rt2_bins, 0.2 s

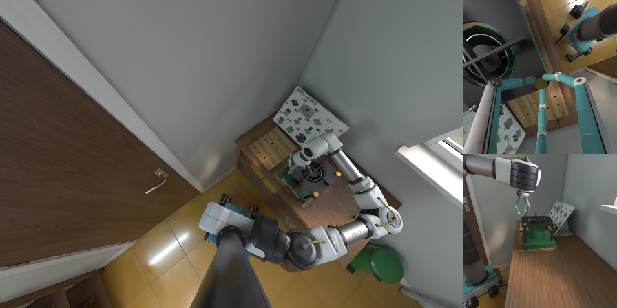R 431 -198 197, 0 0 -100, -13 99 0, 20, tips 0 -16 197, 17 2 198, -9 13 198. Base. Camera 34 13 1137, 34 15 -93, 39 -92 -1

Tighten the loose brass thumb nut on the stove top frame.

0 128 128 128 128 128 104 218 128 129 128 127 130 128 127 126 128 128 128 128
